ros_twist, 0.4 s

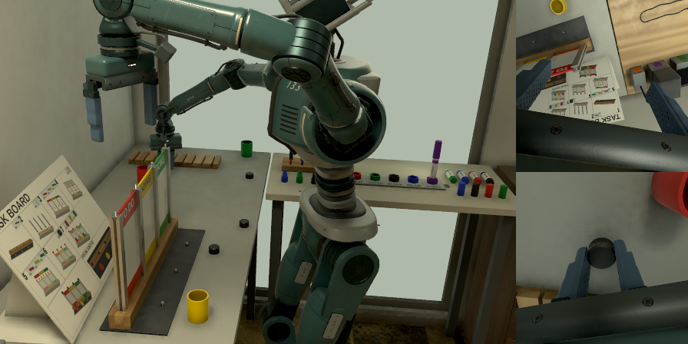R 408 -606 38, 0 0 -100, 99 11 0, 28. L 496 354 489, 0 0 -100, 70 71 0, 110. Base. Camera 449 1257 763, -19 -91 -37, -98 19 3

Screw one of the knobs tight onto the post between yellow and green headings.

right_twist: {linear: {x: 0.045, y: 0.189, z: 0.174}, angular: {x: 0.00, y: 0.01, z: 0.38}}
right_gripper: {position: 0.000}
left_twist: {linear: {x: 0.000, y: 0.000, z: 0.000}, angular: {x: 0.00, y: 0.00, z: 0.00}}
left_gripper: {position: 0.110}
cmd_vel: {linear: {x: 0.000, y: 0.000}, angular: {z: 0.000}}
